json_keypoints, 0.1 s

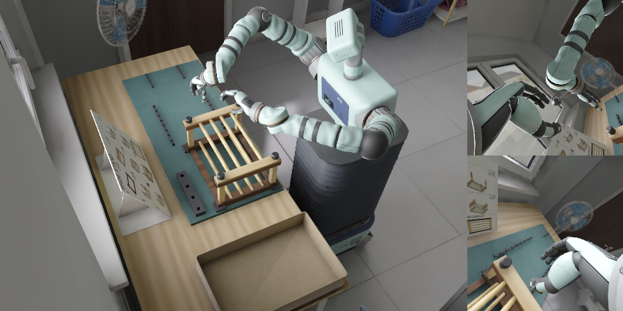R 600 -215 303, 0 0 -100, 22 -97 0, 40, tips 13 13 104, 17 66 106, 3 66 105. L 574 0 438, 36 -62 -70, -31 63 -72, 40, tips 12 -13 104, 18 -65 105, 3 -66 105. Base. Camera 1049 1003 1489, -29 -58 -76, -90 43 1
{"right": {"points": [600.2, -215.6, 423.0, 593.6, -185.9, 303.1, 607.1, -244.4, 302.9], "thumb": [12.6, 13.1, 104.1], "index": [17.2, 65.7, 105.5], "middle": [2.9, 65.7, 105.2]}, "left": {"points": [531.4, 74.9, 521.1, 565.0, 18.9, 416.0, 583.5, -18.6, 459.0], "thumb": [12.5, -13.1, 104.2], "index": [17.6, -65.4, 105.3], "middle": [3.2, -65.9, 104.9]}, "base": [0.0, 0.0, 0.000]}

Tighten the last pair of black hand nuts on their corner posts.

{"right": {"points": [599.9, -215.5, 422.9, 593.3, -185.7, 303.0, 606.8, -244.4, 302.8], "thumb": [12.5, 12.3, 104.1], "index": [17.2, 65.5, 105.5], "middle": [2.9, 66.6, 105.1]}, "left": {"points": [493.2, 68.9, 497.5, 512.4, 28.3, 382.2, 522.2, -20.1, 416.6], "thumb": [12.6, -13.0, 104.2], "index": [17.6, -66.0, 105.3]}}
